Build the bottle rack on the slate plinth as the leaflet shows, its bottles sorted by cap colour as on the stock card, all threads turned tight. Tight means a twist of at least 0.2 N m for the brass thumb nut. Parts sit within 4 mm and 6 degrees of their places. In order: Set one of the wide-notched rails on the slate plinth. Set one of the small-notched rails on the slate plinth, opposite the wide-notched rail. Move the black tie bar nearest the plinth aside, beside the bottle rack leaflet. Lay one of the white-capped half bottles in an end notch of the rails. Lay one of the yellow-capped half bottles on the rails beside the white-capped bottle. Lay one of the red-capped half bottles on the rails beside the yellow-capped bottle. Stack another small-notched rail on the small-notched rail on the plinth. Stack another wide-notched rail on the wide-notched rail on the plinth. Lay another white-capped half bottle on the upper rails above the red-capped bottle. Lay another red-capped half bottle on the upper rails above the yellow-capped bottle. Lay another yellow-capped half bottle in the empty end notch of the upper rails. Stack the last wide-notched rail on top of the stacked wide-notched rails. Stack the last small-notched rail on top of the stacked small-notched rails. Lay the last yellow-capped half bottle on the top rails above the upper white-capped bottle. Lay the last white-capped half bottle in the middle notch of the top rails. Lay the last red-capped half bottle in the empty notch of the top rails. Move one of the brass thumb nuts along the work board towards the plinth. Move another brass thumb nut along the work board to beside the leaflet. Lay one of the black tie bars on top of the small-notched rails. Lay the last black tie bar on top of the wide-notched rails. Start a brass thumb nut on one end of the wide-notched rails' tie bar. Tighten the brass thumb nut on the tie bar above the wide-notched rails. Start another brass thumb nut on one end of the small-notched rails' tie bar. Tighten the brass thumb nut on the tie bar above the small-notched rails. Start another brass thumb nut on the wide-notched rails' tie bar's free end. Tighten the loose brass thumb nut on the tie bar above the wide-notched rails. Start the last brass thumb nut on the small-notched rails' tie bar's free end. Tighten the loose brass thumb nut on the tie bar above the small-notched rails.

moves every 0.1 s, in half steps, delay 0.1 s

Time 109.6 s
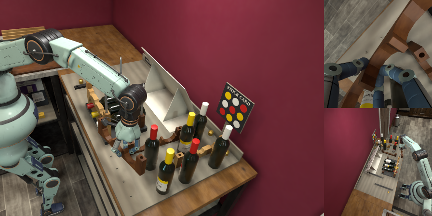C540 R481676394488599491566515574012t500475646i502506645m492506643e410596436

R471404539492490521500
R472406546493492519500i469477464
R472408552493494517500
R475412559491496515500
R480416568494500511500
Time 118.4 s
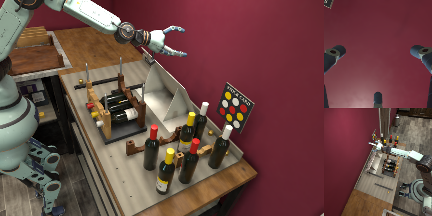C540 R532615490593526528473495596119t500432647i559534647m442534646e394567466

B500479500
B500477500
B500476500
B500474499
B500472499
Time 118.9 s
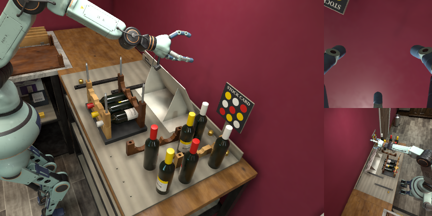C540 R539615479593526528473495596119t500432647i559534647m442534646e400567455

B500471499
B500469500
B500467500
B500465499
B500465499
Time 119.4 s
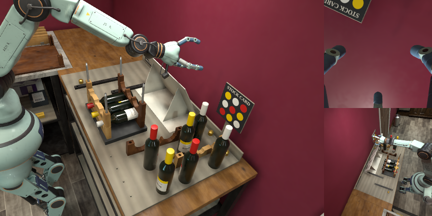C540 R548615464593526527473495596119t500432647i559534647m442534646e409567440

B500464499
B500463500
B500462500
B500461499
B500460499
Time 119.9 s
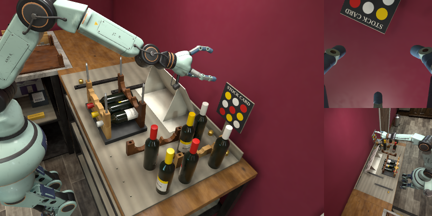C540 R558615445593526527473495596119t500432647i559534647m442534646e419567423

B500460499
B500460499
B500459499
B500459500
B500459500
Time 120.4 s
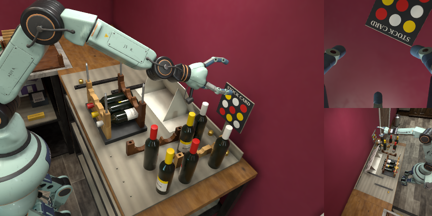C540 R570615424593526527474494596119t500432647i559534647m442534646e430567403

B500460499
B500460499
B500461499
B500460499
B500461499
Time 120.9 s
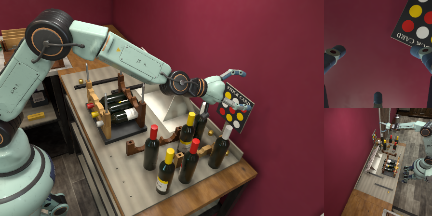C540 R580615406593526527474495596119t500432647i559534647m442534646e441567384

B500462500
B500463500
B500464499
B500465499
B500467500
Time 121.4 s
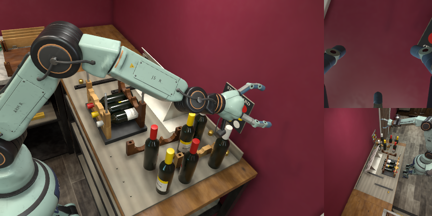C540 R590615388593526526474494596119t500432647i559534647m442534646e451567367

B500468500
B500469499
B500470499
B500472500
B500474500
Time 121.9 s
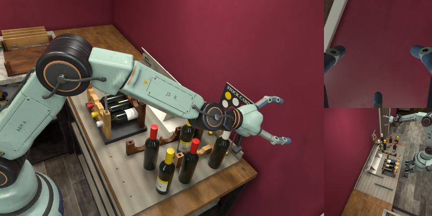C540 R599615373593526526474494596119t500432647i559534647m442534646e459567353

B500476499
B500478499
B500479500
B500482500
B500484500
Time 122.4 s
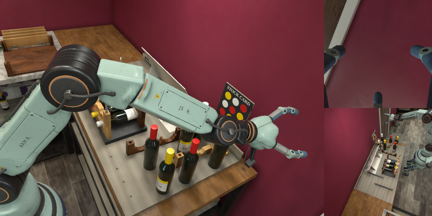C540 R604615363593526526474494597119t500432647i559534647m442534646e465567342

B500486500
B500487500
B500490499
B500493499
B500495500
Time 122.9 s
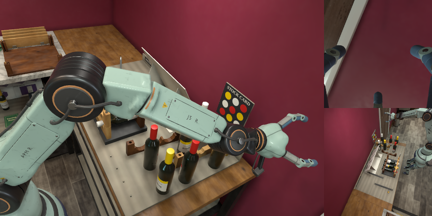C540 R607615358593526526475494597119t500432647i559534647m442534646e468567337

B500497500
hold
hold
hold
R496526514498488498500
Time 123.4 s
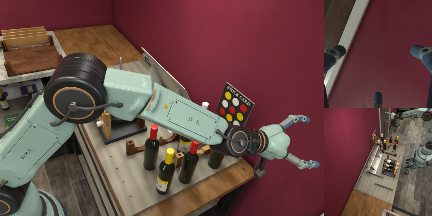C540 R607615357593526526475495597119t500432647i559534647m442534646e468567336

R490554525497476493500
R485576532497466493500
R482584538497458493500
R476592539499454494500
R472590538499454494500
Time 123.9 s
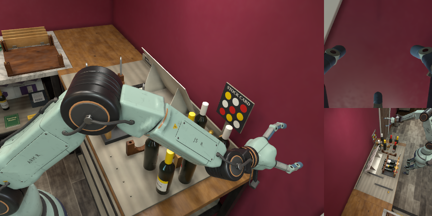C540 R601637368580521557442499582119t500432647i559534647m442534646e477574334

R468590537499452494500
R464590539501452494500
R460590534501454494500
R459590532501454496500
R457588532501456496500
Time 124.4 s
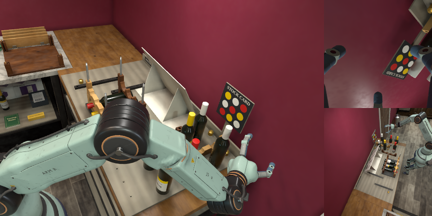C540 R590661378550518585414503550119t500432647i559534647m442534646e491591330

R455588529502458498500
R453586527502460500500
R452586525502464500500
R452584523500472502500
R458576524499478504500
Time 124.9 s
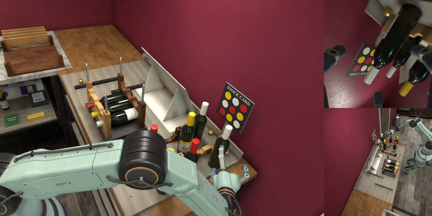C540 R577682385523517596403502523119t500432647i559534647m442534646e501610329

R473552532499486504500
R492526539
R500508528
hold
hold
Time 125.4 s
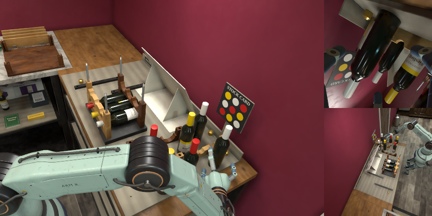C540 R574689392517517597401501517119t500432647i559534647m442534646e503615332

hold
hold
hold
R501504518
R505508535
R505508545
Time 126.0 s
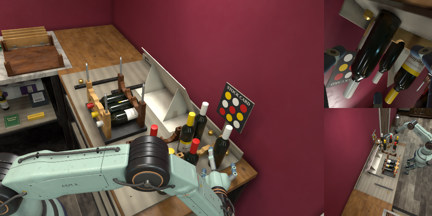C540 R574690394517517597401501517119t500432647i559534647m442534646e503616334

R503508545500502502500
R501508543
R502508539
R503506533
R502504527
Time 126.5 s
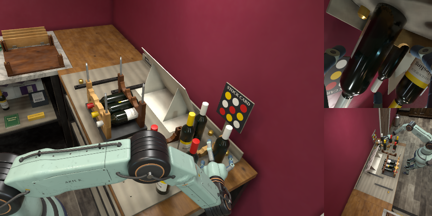C540 R575692405517518597402500518119t500432647i559534647m442534646e503619340

R501502518
R500502510
hold
hold
hold
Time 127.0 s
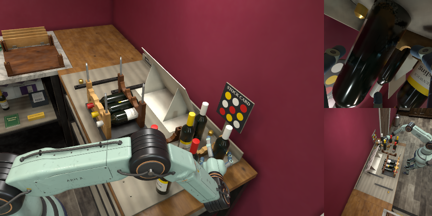C540 R575692409517518597402500518119t500432647i559534647m442534646e503619342

Rt500506500i484491501m517490501
Ri479488501m521488501
Ri482490502m517490502
Ri485492501m514492501
Ri486492501m513492501
Ri485492500m514492500
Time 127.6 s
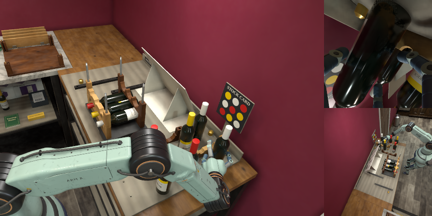C540 R575692409517518597402500518080t500438647i535521649m465520649e503619342

Ri485491499m514492499
Ri486492498m514492498
hold
Ri494496498
Ri493495497m506496498
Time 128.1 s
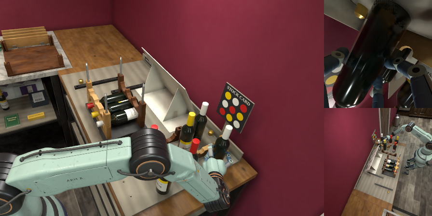C540 R575692409517518597402500518052t500438647i517510648m483510647e503619342

Ri493494496m507495497
Rt500511500i493495496m507495496
R502500500502500502500t500528498i480487487m520488487
Rt500541493i469481475m531481474
R500500498500500500500t500544491i469478471m531478471
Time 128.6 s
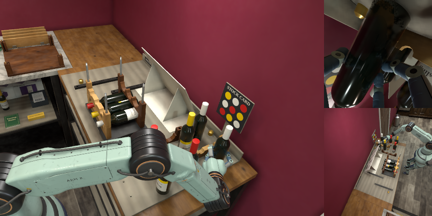C540 R575692409517517597402499518039t500440646i507509644m492509644e503620342

R498500498498500498500i475477474m525477474
Ri476476475m524476474
R500500500m524476475
Rt500541491i477476476
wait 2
R500476500i478475477m523475476
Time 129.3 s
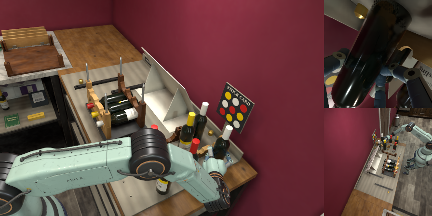C540 R575692409517518597402500518037t500441646i505509643m494509643e503619342

R500448500
R494416509499496494500
R485402518494490487500i478476477m521476477
R477394529487486480500
R470394534482482473500i479476478m520475478
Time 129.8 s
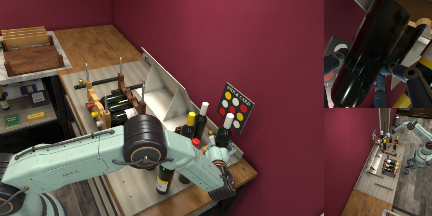C540 R572669414512523597401511510037t500440646i506508643m495508643e497603343

R460398534477478466500
R454402533476478462500
R442408535474478459500i480475479m519475479
R434412536474476459500
R425422539474474459500
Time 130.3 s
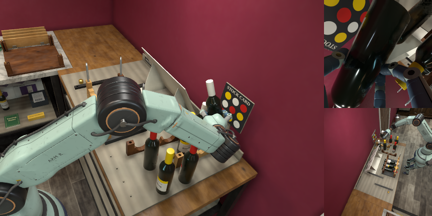C540 R558648422504540591410541487037t500440646i506508643m494508643e481580347

R421432540476474460500i481475479m518474479
R418440546478474462500
R417452552479472464500
R413464561481470467500i482474480m517473480
R415474566483470467500
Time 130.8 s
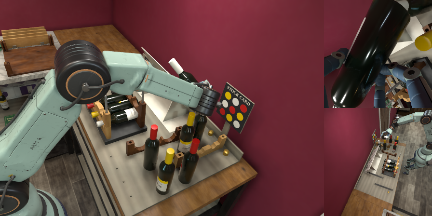C540 R536634435499558582436562456037t500440646i506508643m494508643e462566352

R414486568485468469500
R416492570486468472500i484474481m516473480
R418500572486470473500
R418506572488470474500
R418514570490470474500i485473481m515472480
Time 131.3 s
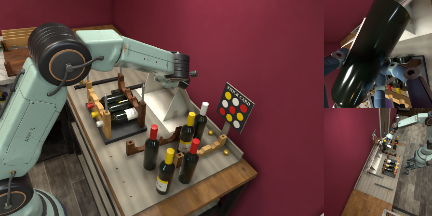C540 R513634454494569572470567433037t500440646i506508643m494508644e452562358

R420522568490470474500
R421530565490470474500i486473482m514472481
R419536562490470476500
R418544556490468476500
R419550552490468476500
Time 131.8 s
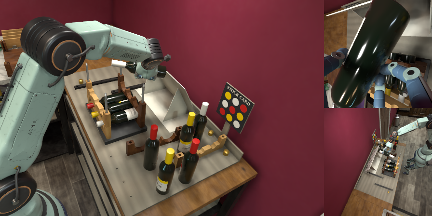C540 R489646473492579561511561422037t500440646i506507643m494507644e446564368

R422556544489470478500
R423560540491472480500
R419562538493474483500
R422560532494476487500
R431564526495478491500
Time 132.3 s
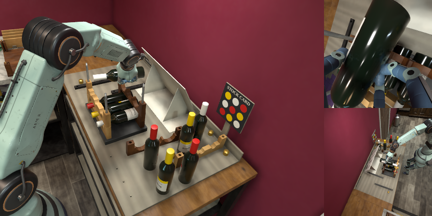C540 R470662482492585552538551423037t500439646i506507643m494507644e442568379

R449566518499484496500
R472562510500492500500
R492550501t500542491i487474483m514473481
R500526498
hold
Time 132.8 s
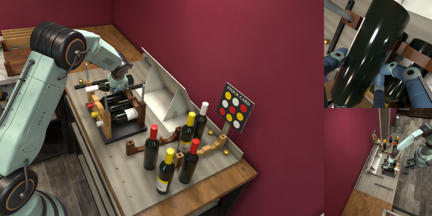C540 R462677485490586550544549425037t500439645i506507643m493507644e442574387

hold
hold
R500496498
R500496498502500500500
R500500498
R500508498502502500500
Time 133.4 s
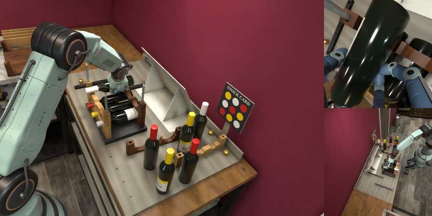C540 R462677485490586551544549425037t500439645i506507643m493507644e442574386

R500514500
R500514500502502500500
R500512500
R500508498t500542492i488474484m514474482
R500506498
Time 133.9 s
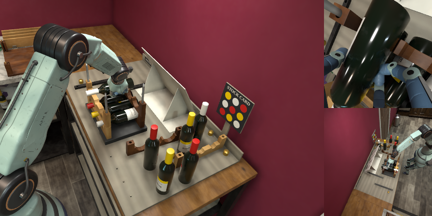C540 R462682485491585551543550425037t500439645i506507643m493507644e443575388

R500506498
hold
R498504500
hold
R500502500
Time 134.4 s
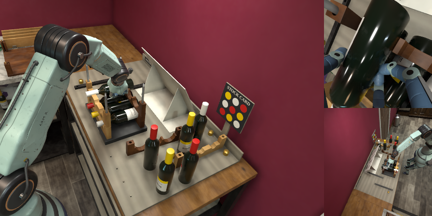C540 R462682485491585552543550425037t500438645i506506643m493506644e443576388

hold
R500504502498500498500t500522499i493488493m508487492
Rt500501500i499500500m501500500
R500502500t500498500i502501500m498501500
R500500500t500497500i504502500m497502500
R500498498t500493500i517508501m484508501
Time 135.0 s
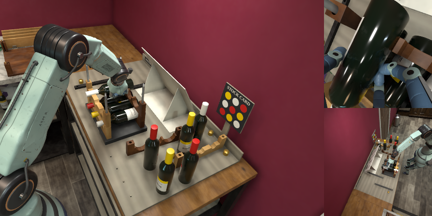C540 R462682485491585551544550425041t500435645i507507643m492507644e443575388

R500496498t500481500i544522501m457523501
R501486492t500482501i550526502m451526501
R503470482t500492501i535519501m465519500
R509450469500504502500i526513499m484508499
R513436455498510510500t500504501i514506498
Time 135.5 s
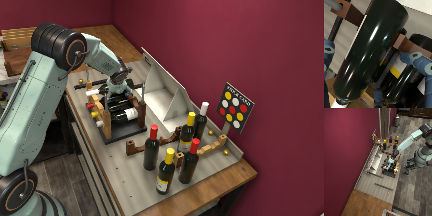C540 R463678482492585551543549425125t500416646i553532647m443533647e442571383

R514434450497520518500t500507500i503501499
R515440454496532528500t500509500i499499500
R516452460494540536500t500509500
R517462466494542538500t500508500
R523466469494544538500
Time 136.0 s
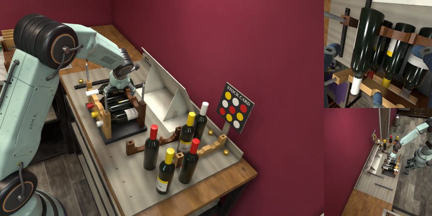C540 R467662470486584552510553416123t500428647i560535646m441534646e441563371

R529470470494544538500
R537470471492542535500
R541474474492542535500
R547478473492544537500
R549482471490544537500
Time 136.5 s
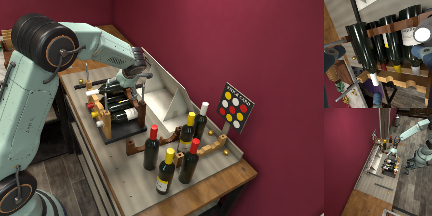C540 R477654461478581554453540421120t500432647i560534646m441534646e445562366

R549486469490542537500
R550486467490542537500
R546490463488540537500
R545492460488540539500
R541494458488538539500
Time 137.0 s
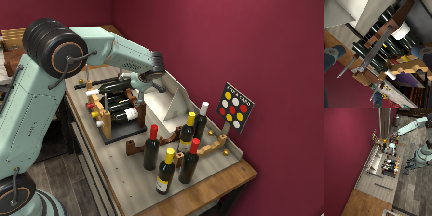C540 R489650453472579555420512441120t500432647i560534646m441534646e451563363

R537494455486538540500
R536496453486536540500
R534498451486536540500
R532496450485536542500
R532496450485534542500
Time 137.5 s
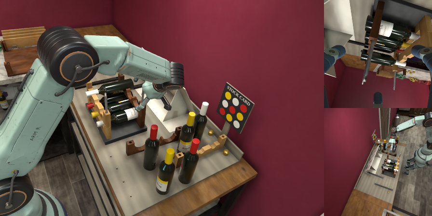C540 R499649439462573556408469478120t500432647i560534646m441534646e458566359

R532498448485534542500
R532498448485534544500
R532498450487534545500
R534500451487534545500
R534498449487534543500
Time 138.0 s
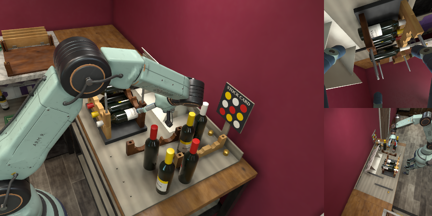C540 R507648427453565560423436509120t500432647i560534646m441534646e466570355

R534498449487532545500
R534500449489532545500
R536502451491532545500
R538502449493532547500
R542506450493532547500
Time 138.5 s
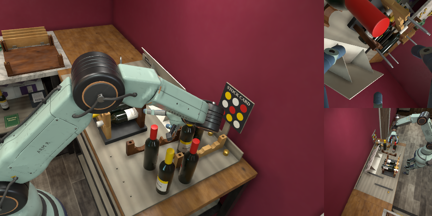C540 R517647413449551569463414536120t500432647i560534646m441534646e476575348

R544508450495532546500
R549510449497532546500
R552514450498530548500
R556518450500530549500
R559520448501530547500
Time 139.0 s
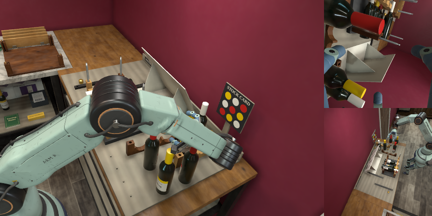C540 R530650400452532582515411543120t500432647i560534646m441534646e487585340

R557524446502530549500
R553528446502530549500
R551532445502528551500
R547538447502526551500
R547546447500526551500
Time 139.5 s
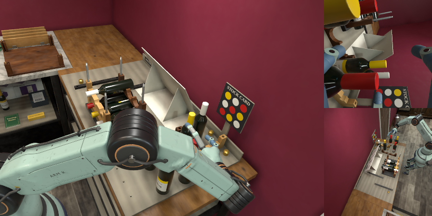C540 R545656386466512593563430532120t500432647i560534646m441534646e496599329

R541556448500524551500
R534568449500524553500
R522580451498522552500
R509590453498518554500
R497596457498514550500
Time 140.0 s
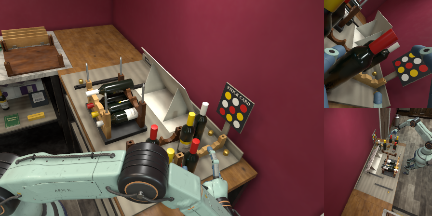C540 R555676371485501599596474515120t500432647i560534646m441534646e502615320

R486602459497510546500
R485578479497506532500
R490542515498502516500
R495516530
R499504520
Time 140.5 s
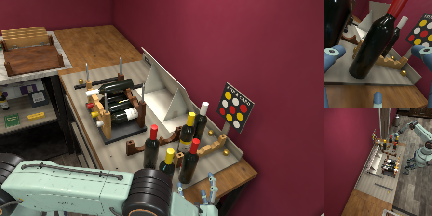C540 R552693369490499599599499510120t500432647i560534646m441534646e505626318

hold
R500498498500502500500
hold
R500500500
R500500510
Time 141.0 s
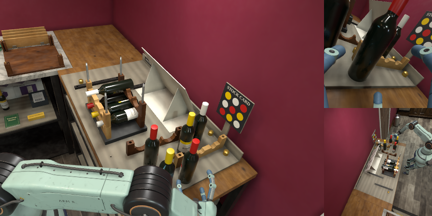C540 R552693370491500600600499509120t500432647i560534646m441534646e504625318

R502498527500498500500
R502498539
R501498545
R499498544500500502500
R499498542
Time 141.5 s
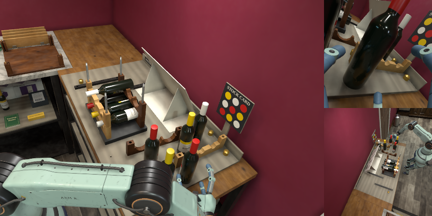C540 R552692378490500599599499510120t500432647i560534646m441534646e505624324

R500500536
R501500531
R501500522
R500500512
R501500506
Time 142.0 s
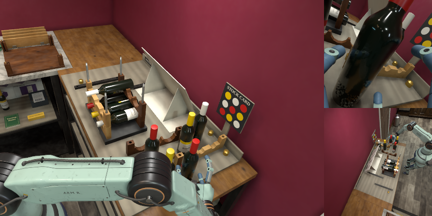C540 R552692387490500599599500510120t500432647i560534646m441534646e505624328

hold
hold
hold
Rt500506500i483490501m517491501
Ri479488501m521488501
Rt500505500i483490502m517490502
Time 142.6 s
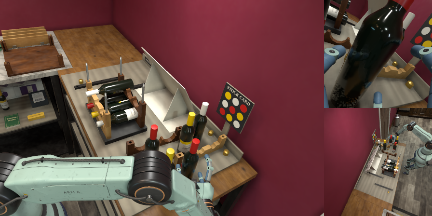C540 R552692387490500599599500510105t500435647i551529647m450529647e505624328

Ri486492502m514492502
Ri487493501m513492501
Rt500501500i486492500m514492500
Ri486492499m515492498
Ri486492498m514492498
